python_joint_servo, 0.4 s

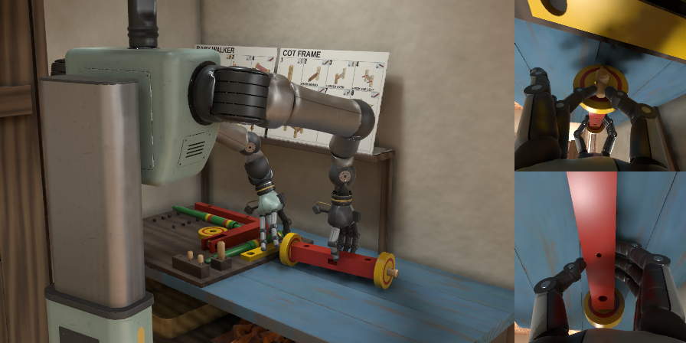R joints 78 23 -106 58 -67 0 129, 622 -222 75, -1 -2 -100, 100 -3 -1, 39, tips 0 -30 145, 23 27 146, 0 27 146, -23 27 146. L joints 79 6 -117 52 -40 24 -35, 628 -29 81, -2 -42 -91, 100 -3 -1, 8, tips 0 15 144, 23 -84 143, 0 -11 146, -23 -77 145. Torso joints 826. Base. Camera -1015 -947 731, 83 51 -23, 53 -85 0
right.servo_j([1.353, 0.397, -1.850, 1.004, -1.169, 0.006, 2.245])
right.gripper.move(0.039)
right.move_thumb(0.000, -0.030, 0.145)
right.move_index(0.023, 0.027, 0.146)
right.move_middle(0.000, 0.027, 0.146)
right.move_ring(-0.023, 0.027, 0.146)
left.servo_j([1.378, 0.099, -2.050, 0.903, -0.703, 0.416, -0.612])
left.gripper.move(0.008)
left.move_thumb(0.000, 0.015, 0.144)
left.move_index(0.023, -0.084, 0.143)
left.move_middle(0.000, -0.011, 0.146)
left.move_ring(-0.023, -0.077, 0.145)
torso.move(0.826)
base.move(0.000, 0.000, 0.000)

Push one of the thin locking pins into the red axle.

right.servo_j([1.355, 0.396, -1.850, 1.005, -1.172, 0.005, 2.246])
right.gripper.move(0.025)
right.move_thumb(0.000, -0.005, 0.136)
right.move_index(0.023, 0.014, 0.143)
right.move_middle(0.000, 0.014, 0.142)
right.move_ring(-0.023, 0.014, 0.143)
left.servo_j([1.369, 0.091, -2.054, 0.886, -0.697, 0.420, -0.616])
left.gripper.move(0.000)
left.move_thumb(0.000, 0.001, 0.138)
left.move_index(0.023, -0.087, 0.141)
left.move_middle(0.000, 0.011, 0.135)
